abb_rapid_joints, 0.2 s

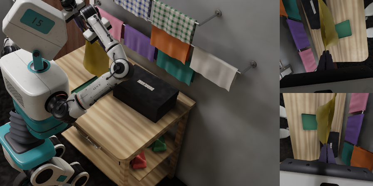R joints 127 20 -74 95 107 -110 -10, 408 -60 371, 38 -1 -93, 93 -1 38, 2. L joints 136 37 -86 102 113 -103 -23, 412 150 371, 38 -1 -93, -93 1 -38, 3. Torso joints 279. Base. Camera -470 -1209 1480, 50 51 -70, 75 -65 7
T_ROB_R: MoveAbsJ [127.0,20.4,-74.2,94.8,106.5,-109.5,-10.1], vmax, fine, tool0;
T_ROB_R: g_MoveTo 1.9;
T_ROB_L: MoveAbsJ [135.9,37.4,-85.8,102.2,113.0,-103.3,-22.5], vmax, fine, tool0;
T_ROB_L: g_MoveTo 2.6;
Set_torso [279.4];
Set_base [0.0,0.0,0.0];

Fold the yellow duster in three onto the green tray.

T_ROB_R: MoveAbsJ [129.5,19.9,-77.2,93.4,110.1,-108.9,-6.2], vmax, fine, tool0;
T_ROB_R: g_MoveTo 0.0;
T_ROB_L: MoveAbsJ [134.5,37.1,-85.4,100.6,112.4,-102.9,-28.2], vmax, fine, tool0;
T_ROB_L: g_MoveTo 5.1;
